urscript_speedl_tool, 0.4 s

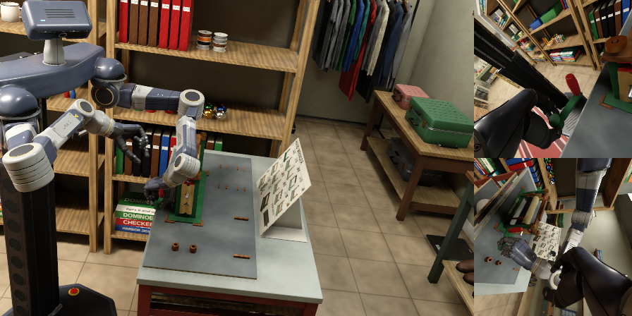R -203 718 1305, 68 69 -25, 40 -6 92, 18, tips 15 24 124, 15 70 126, 6 44 74, -10 40 66, -21 39 60. L -151 943 1389, 0 100 0, 87 0 -49, 18, tips 15 -29 124, 24 -63 126, 6 -62 125, -10 -43 56, -22 -42 51. Base. Camera 1114, 7 46 89, 99 -14 0

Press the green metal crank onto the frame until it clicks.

speedl(in_tool([0.000, 0.000, 0.000, 0.00, 0.00, 0.00]), a=5) # right
rq_move(208) # right
set_thumb([0.000, 0.000, 0.000]) # right
set_index([0.000, 0.000, 0.000]) # right
set_middle([0.000, 0.000, 0.000]) # right
set_ring([0.000, 0.000, 0.000]) # right
set_little([0.000, 0.000, 0.000]) # right
speedl(in_tool([-0.001, 0.000, 0.213, 0.00, 0.00, 0.01]), a=5) # left
rq_move(247) # left
set_thumb([0.000, 0.000, 0.000]) # left
set_index([0.000, 0.000, 0.000]) # left
set_middle([0.000, 0.000, 0.000]) # left
set_ring([0.000, 0.000, 0.000]) # left
set_little([0.000, 0.000, 0.000]) # left
set_base([0.000, 0.000, 0.000])
